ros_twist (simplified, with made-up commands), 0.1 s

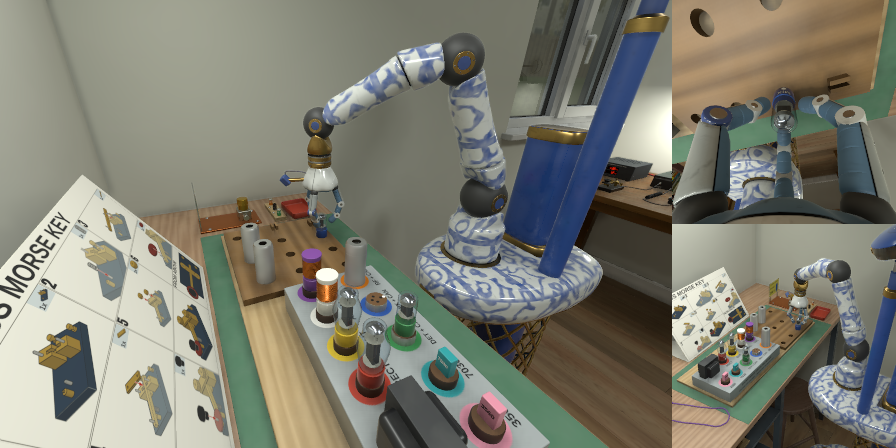R 442 -181 81, -2 0 -100, -70 -72 1, 38, tips 0 -26 147, 24 14 146, -24 14 147. Base. Camera 704 531 434, -36 -83 -44, -92 39 1

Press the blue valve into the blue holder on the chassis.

twist: {linear: {x: 0.002, y: -0.002, z: -0.025}, angular: {x: 0.00, y: 0.00, z: 0.00}}
gripper: {position: 0.030}
thumb: {thumb_x: 0.000, thumb_y: 0.014, thumb_z: 0.000}
index: {index_x: -0.013, index_y: -0.010, index_z: 0.000}
middle: {middle_x: 0.000, middle_y: 0.000, middle_z: 0.000}
cmd_vel: {linear: {x: 0.000, y: 0.000}, angular: {z: 0.00}}
